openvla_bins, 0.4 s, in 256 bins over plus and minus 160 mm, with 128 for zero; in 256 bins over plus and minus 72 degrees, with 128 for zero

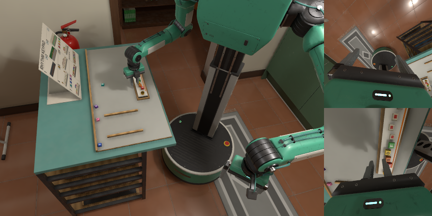R -162 -151 1373, -6 62 79, 86 -36 35, 25. L 263 257 792, -6 63 78, -87 -41 26, 110. Base. Camera 1063, 6 -63 -78

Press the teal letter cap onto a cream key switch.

69 119 131 130 101 95 59 128 128 128 128 128 128 255 128 128 128
